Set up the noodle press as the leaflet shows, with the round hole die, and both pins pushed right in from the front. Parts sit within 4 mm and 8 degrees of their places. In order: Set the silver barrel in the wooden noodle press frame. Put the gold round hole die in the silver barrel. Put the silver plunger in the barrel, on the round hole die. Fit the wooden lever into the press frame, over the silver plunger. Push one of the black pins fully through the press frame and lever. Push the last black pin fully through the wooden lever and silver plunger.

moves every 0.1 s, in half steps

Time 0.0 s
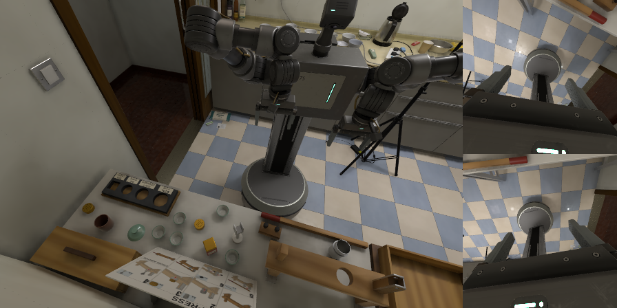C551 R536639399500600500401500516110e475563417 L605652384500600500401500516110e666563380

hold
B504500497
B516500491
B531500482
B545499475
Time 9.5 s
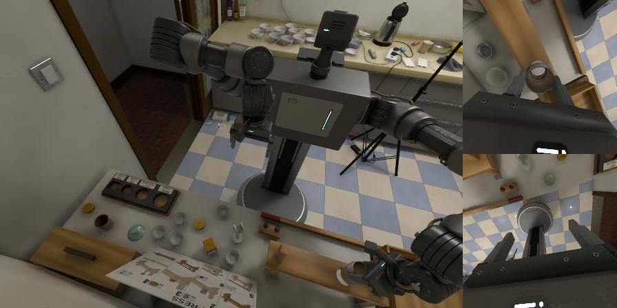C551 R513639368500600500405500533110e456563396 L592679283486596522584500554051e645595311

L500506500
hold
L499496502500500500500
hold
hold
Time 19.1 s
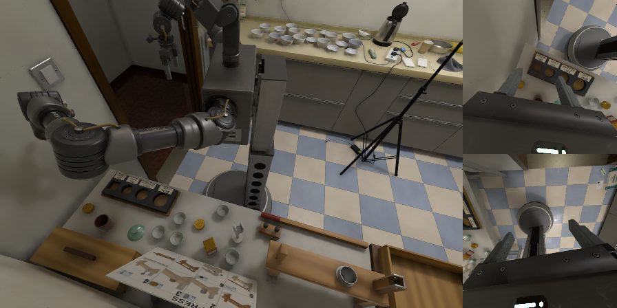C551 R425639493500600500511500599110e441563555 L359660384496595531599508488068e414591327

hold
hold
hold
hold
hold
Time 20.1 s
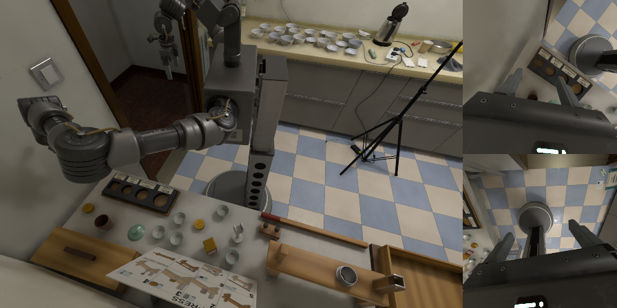C551 R426639493500600500510500599110e440563554 L356665378491596528599505513064e414594326

L451584440495440493500
L447596438495438493500
L447600438495438493500e479550509
L449608439494438494500
L452612441494440494500
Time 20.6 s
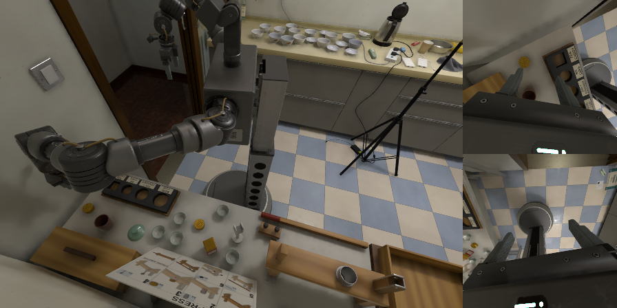C551 R426639493500600500510500599110e440563554 L343689363486597517578501562065e409607328

L458610451496446495500
L466600462496452495500
L478576477497464496500
L487550491498478499500
L495524497500488500500
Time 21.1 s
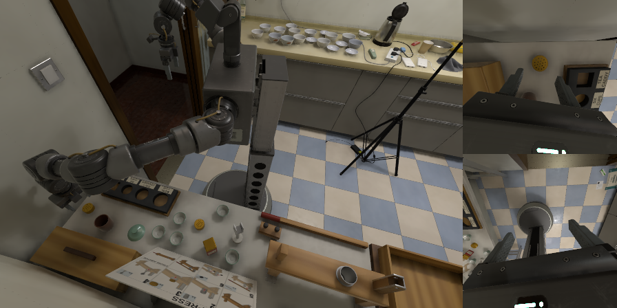C551 R426639493500600500510500599110e440563554 L336711354485598509551500586065e403622334

hold
L500500500
L500500500
hold
L498508504
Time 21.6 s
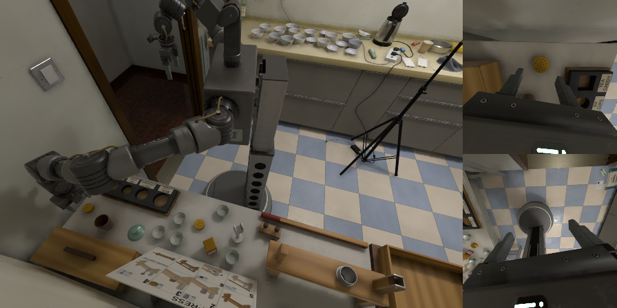C551 R426639493500600500510500599110e440563554 L335712354485598509549500587065e403623335

L494528506
L494548508498502499500
L491560509
L489558508
L492548507499500502500
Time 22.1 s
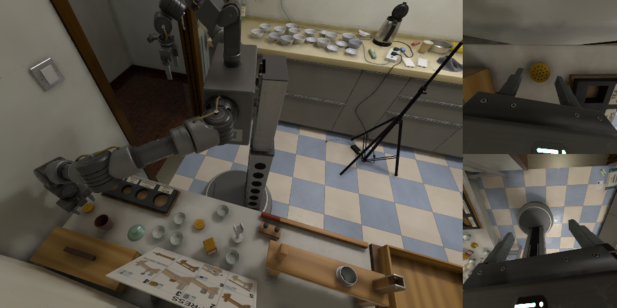C551 R426639493500600500510500599110e440563554 L333725356486599508550500587065e400630340

L495534504
L496526503
L497518501
hold
hold
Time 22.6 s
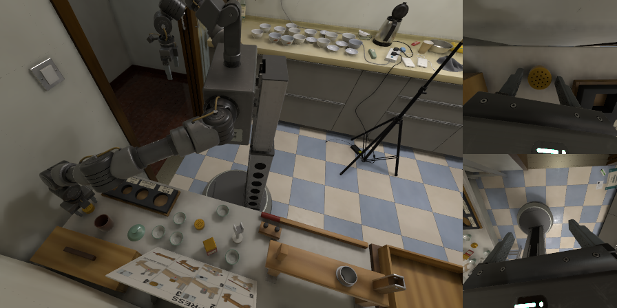C551 R426639493500600500510500599110e440563554 L333730356485598508550500587065e399635343

hold
L500500500500500500460
L500500500500500500460
L500500500500500500460
L500500500500500500460
L500500500500500500490
L500500500500500500490
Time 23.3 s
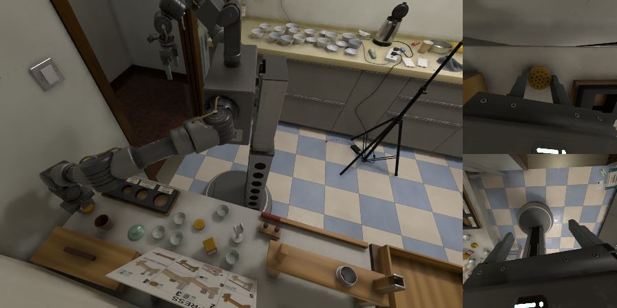C551 R426639493500600500510500599110e440563554 L333730356485598508550500587043e399635343

L500500500500500500490
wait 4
L500478500e501478494
L504456500500502500500
L514428503502506501500
L531412505504510502500
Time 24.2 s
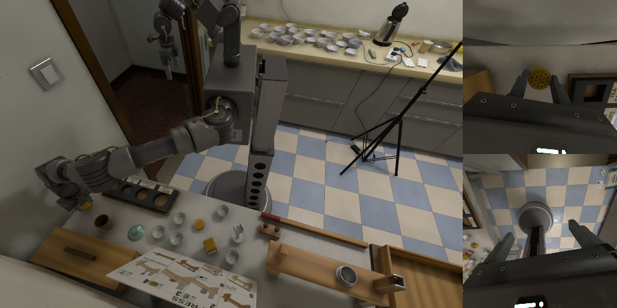C551 R425639493500600500510500599110e440563554 L334720357484598509552500585043e400629340

L546398507504514505500
L562392508504516505500e552428419
L568390509504518505500
L570392508504520505500
L561398510507520504500
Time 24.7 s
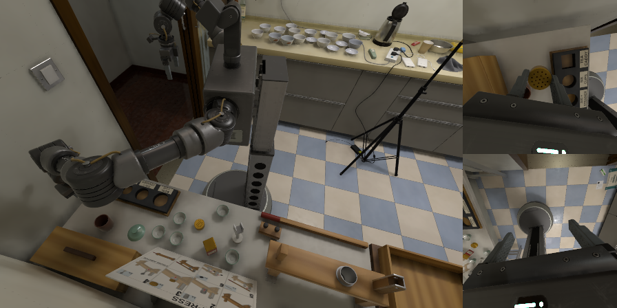C551 R426639493500600500510500599110e441564554 L349694359481597515564501577043e413613321

L551414507505520503500
L534438504505516503500
L520460501503514504500
L508478502
hold
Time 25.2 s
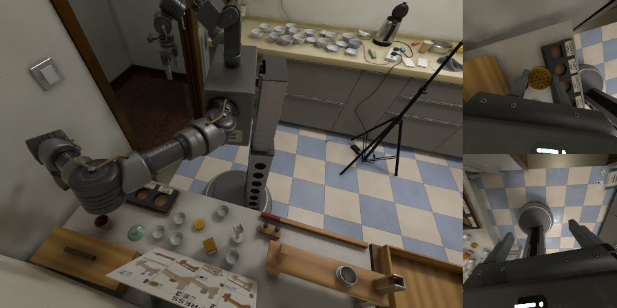C551 R426639493500600500510500599110e441564554 L356682359481596520572500569043e421608314

hold
hold
R502496501e496492500 L502494501e500488500
R502482501e496480500 L502480501e500476500
R500466500e497464501 L500462500e500462500
R502452501e503454499 L502450501e500454500
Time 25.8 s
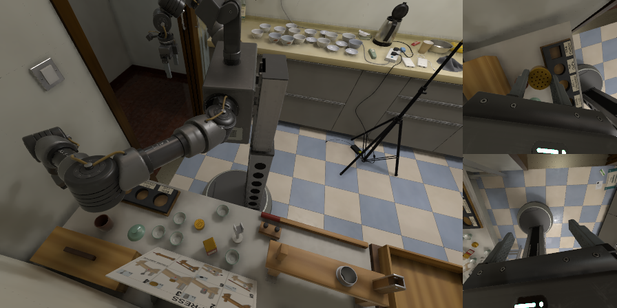C551 R426636493500600500510500599110e440560554 L356679359481596520572500569043e421603314

R502444501e504450500 L502442501e502450501
R502446501e503452499 L502446501e500452500
R500454500e500454500 L500452500e500454500
R500464500e496458500 L500462500e500458500
R500480500e494472499 L500476500e500470500
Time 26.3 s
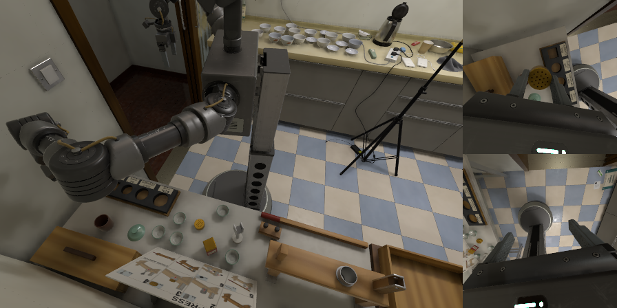C551 R426623493500600500510500599110e441548554 L356666359481596520572500569043e421591315

hold
hold
hold
hold
hold
B500500502
